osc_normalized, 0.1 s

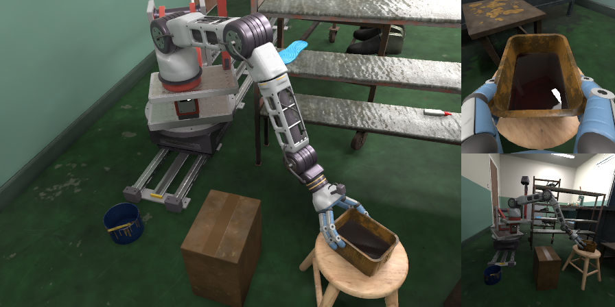R 989 454 374, 68 44 -58, 55 -84 0, 104, tips 19 -60 148, 18 60 147, -18 61 149, -18 -59 147. Base. Camera 1564 101 1228, -75 4 -66, 11 99 -7

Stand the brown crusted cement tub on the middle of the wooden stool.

[0.004, 0.004, -0.009, 0.000, 0.000, 0.000, -0.41, 0.000, -0.057, 0.003, 0.000, 0.026, 0.012, 0.000, 0.014, -0.001, 0.000, -0.055, 0.032, 0.000, 0.000, 0.000]
